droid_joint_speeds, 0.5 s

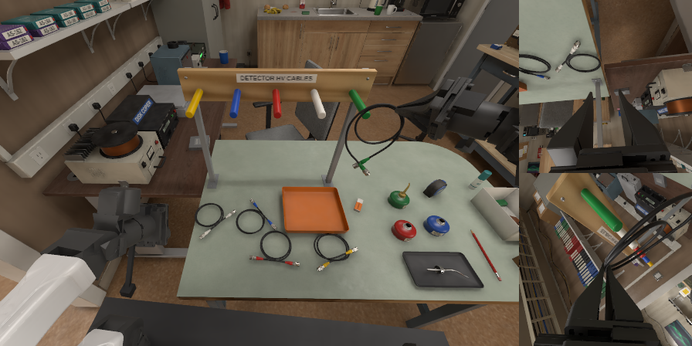R joints -12 -8 86 22 32 -48, 474 -256 1269, 69 72 -9, -60 49 -63, 4. L joints 1 -39 141 34 92 3, 301 300 962, 68 3 -73, -4 100 0, 34. Head 5 46. Camera 34 7 1508, 69 6 -72, 9 -100 0

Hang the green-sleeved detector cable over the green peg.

[0.13, 0.46, -0.33, -0.09, 0.14, 0.01, 1.00, 0.00, 0.00, 0.00, 0.00, 0.00, 0.00, 0.54, 0.00, 0.00]
